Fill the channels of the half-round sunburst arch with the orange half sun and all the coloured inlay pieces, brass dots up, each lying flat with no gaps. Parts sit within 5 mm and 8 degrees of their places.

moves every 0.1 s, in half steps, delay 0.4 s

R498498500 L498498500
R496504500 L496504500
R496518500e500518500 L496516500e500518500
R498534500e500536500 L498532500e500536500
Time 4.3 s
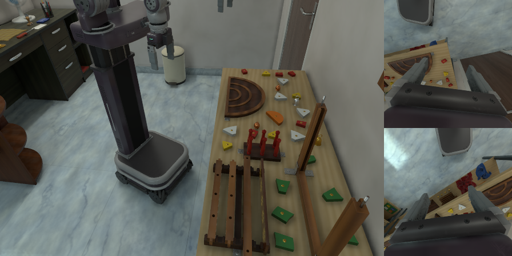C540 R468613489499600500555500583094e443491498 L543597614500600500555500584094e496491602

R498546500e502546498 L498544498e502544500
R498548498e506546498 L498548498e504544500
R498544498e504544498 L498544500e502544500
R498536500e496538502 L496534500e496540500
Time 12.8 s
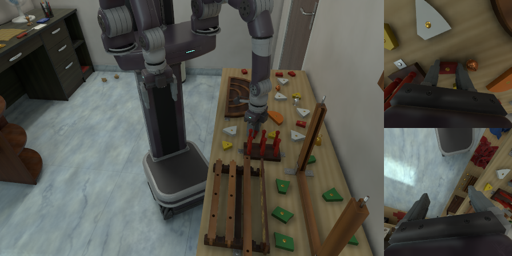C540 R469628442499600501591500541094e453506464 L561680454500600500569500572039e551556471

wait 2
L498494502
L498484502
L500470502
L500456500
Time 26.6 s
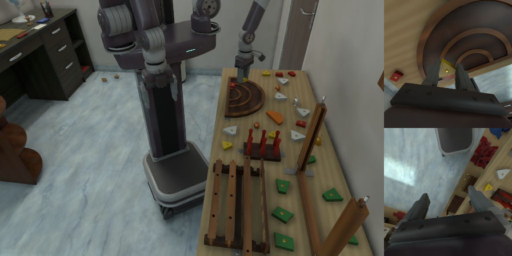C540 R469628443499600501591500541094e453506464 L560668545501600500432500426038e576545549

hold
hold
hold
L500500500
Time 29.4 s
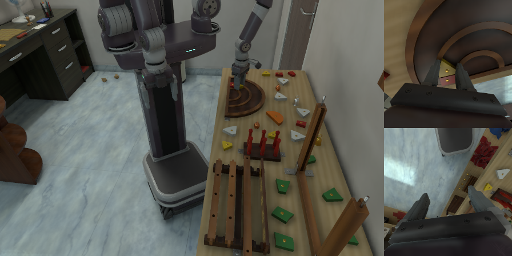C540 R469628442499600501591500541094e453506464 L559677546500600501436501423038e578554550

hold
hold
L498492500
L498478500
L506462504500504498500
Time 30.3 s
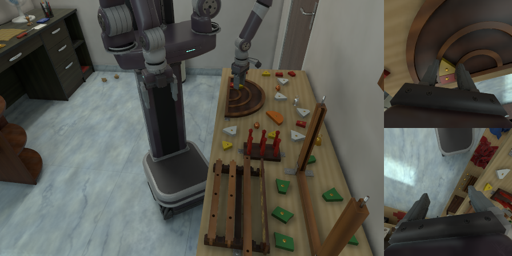C540 R469628442499600501591500541094e453506464 L559675546500600501437501423045e578552550

L586494549500542500500
L586498551500542500500
L586498551500542500500
L586498549500542500500
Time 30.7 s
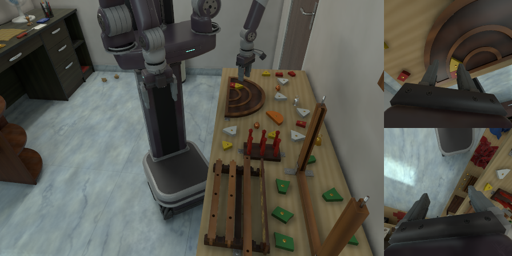C540 R469628442499600501591500541094e453506464 L569665552501600500423501437045e575539554

L584498549500542500500
L584500549500542498500
L586500549500542498500
L584498549500540498500
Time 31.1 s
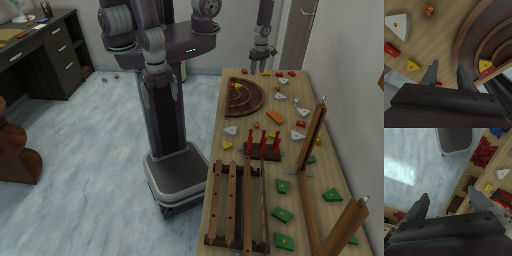C540 R469628443499600501591500541094e453506464 L586665562500600500408500461045e577539558

L578498547502538498500
L566498538502534498500
L548498528500524498500
L528498516500514498500
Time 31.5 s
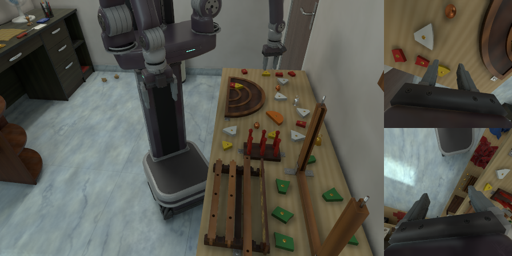C540 R469628442499600501591500541094e453506464 L605665572500600499400500492045e580544562

L510498506
L502498502502502500500
L498498500
hold
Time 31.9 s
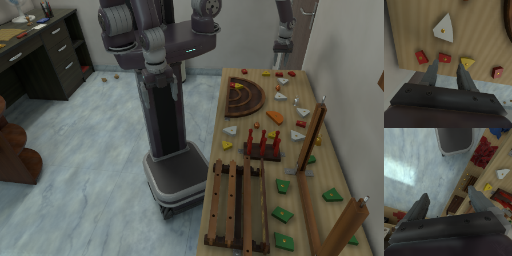C540 R469628442499600501591500541094e452506464 L620665581500600500401500517045e583551565

L498506500500500498508
L500522502
L498538502
L498546502
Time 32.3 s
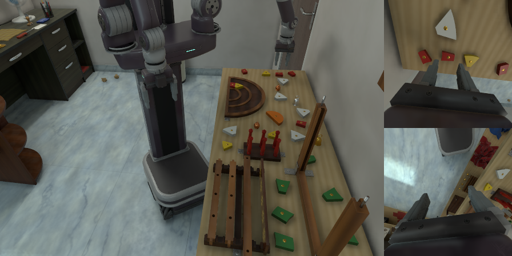C540 R469628442499600501591500541094e452506464 L621665582500600500402500520045e583552565

L498544502
L498538500
L496528500
L498518500
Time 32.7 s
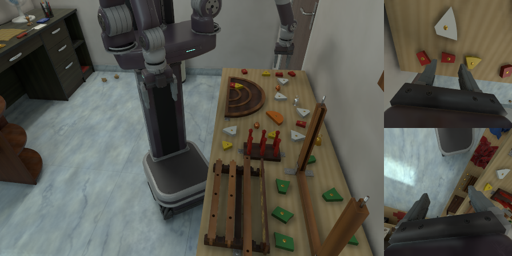C540 R469628442499600501591500541094e453506464 L621671582500600500402500520053e584559566

L498510500
hold
hold
L498498500
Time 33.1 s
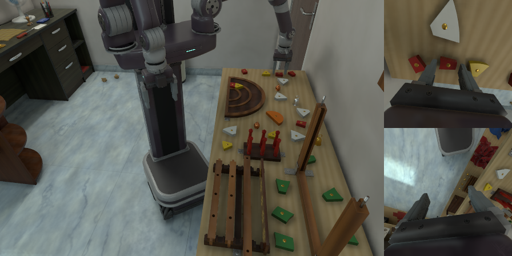C540 R469628442499600501591500541094e452506464 L621679582500600500402500520053e585566566

hold
hold
L500494500
hold
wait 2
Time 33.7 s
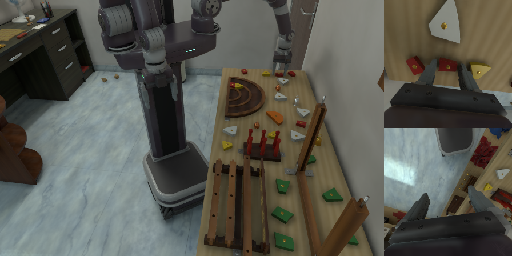C540 R469628442499600501591500541094e453506464 L621680582501600500402501520053e585566566

L498498500500502500482
hold
L498498500500500500500
hold
L498492500
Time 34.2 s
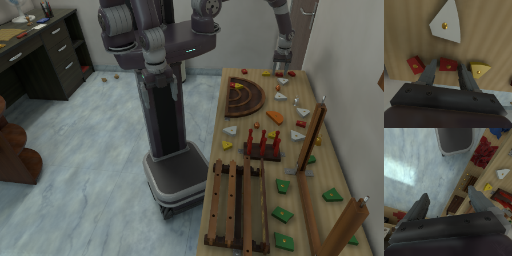C540 R469628442499600501591500541094e453506464 L622680582501600500402501520053e585566566

L498480500500500500495
L498466498
L494452496500502500500
L480444488500520500500
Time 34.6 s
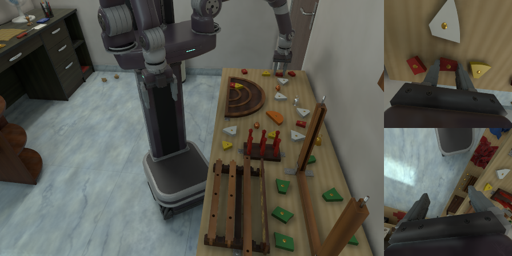C540 R469628442499600501591500541094e453506464 L622680582500600500402500520040e585566566

L462446474500550502500
L448458464500570502500
L436478456498576502500
L432492452498578502500
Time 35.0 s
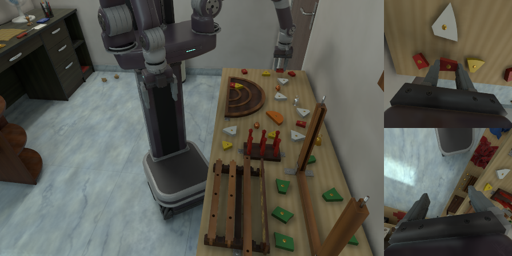C540 R469628442499600501591500541094e453506464 L620670581501600501404501526039e584556565

L430496452500578502500
L430498454500576500500
L430498454498576500500
L430498452500576502500
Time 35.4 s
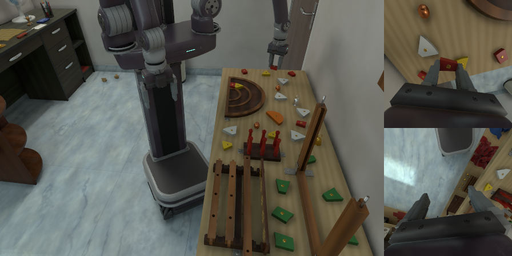C540 R469628442499600501591500541094e453506464 L609665573501600500427500568039e581546563

L430498452500576502500
Re500500502 L432498452500576500500e506490480
Re500500504 L432498454498576500500e510492480
Re500500504 L430498454500576502500e506498474
